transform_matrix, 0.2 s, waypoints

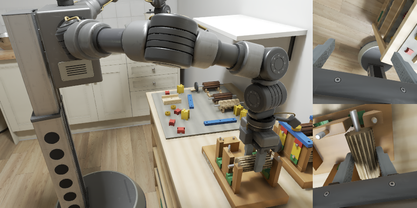R 485 -634 109, 0 0 -100, -14 -99 0, 43. L 552 310 220, 0 0 -100, 0 -100 0, 110. Base. Camera 85 -1048 575, 25 85 -46, 95 -31 -5
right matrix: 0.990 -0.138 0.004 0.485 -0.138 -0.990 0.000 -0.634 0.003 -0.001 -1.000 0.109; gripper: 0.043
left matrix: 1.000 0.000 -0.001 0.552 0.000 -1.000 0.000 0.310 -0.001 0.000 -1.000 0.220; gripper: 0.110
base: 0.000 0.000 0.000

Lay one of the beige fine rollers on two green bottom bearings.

right matrix: 0.991 -0.137 0.007 0.485 -0.137 -0.991 0.000 -0.634 0.007 -0.001 -1.000 0.095; gripper: 0.033
left matrix: 1.000 0.000 0.000 0.551 0.000 -1.000 0.000 0.311 0.000 0.000 -1.000 0.220
